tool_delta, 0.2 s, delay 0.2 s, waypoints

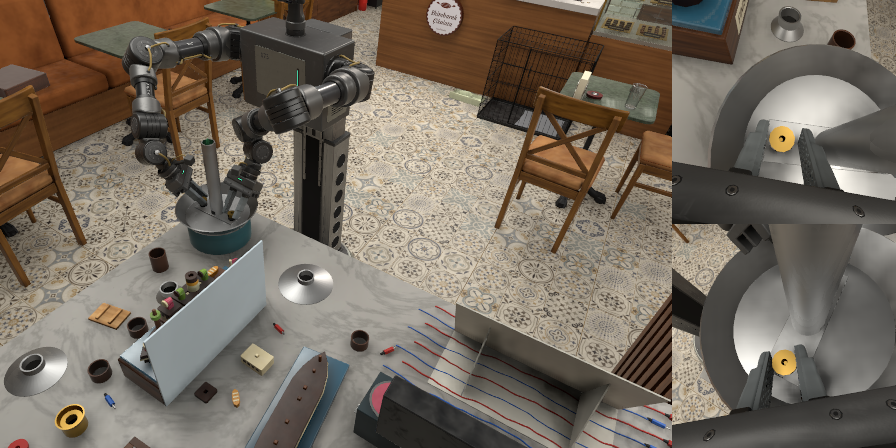R -375 910 1192, 60 80 5, 9 0 -100, 24. L -274 911 1129, -37 78 -50, -81 -1 58, 33. Base. Camera 1036, 3 64 77, 100 -5 0

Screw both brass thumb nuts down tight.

R500499502488501516491 L500498500498499503481 B500500500
